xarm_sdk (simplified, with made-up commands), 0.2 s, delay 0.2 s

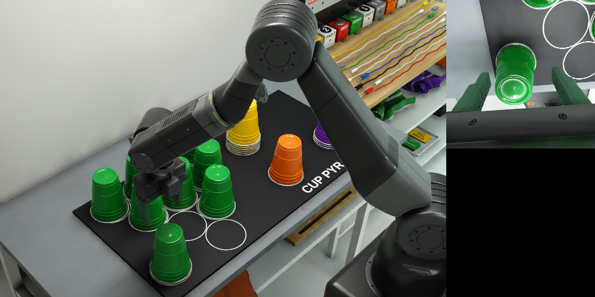R 543 231 169, 0 0 -100, 0 -100 0, 80. Base. Camera -198 806 1143, 53 -55 -65, -70 -71 2
arm.set_servo_cartesian([542.7, 230.9, 169.0, -179.9, -0.1, 0.1])
arm.set_gripper_position(619)
base.move(0.0, 0.0, 0.0)

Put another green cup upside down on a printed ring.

arm.set_servo_cartesian([506.6, 245.6, 166.3, -179.9, 0.2, 0.1])
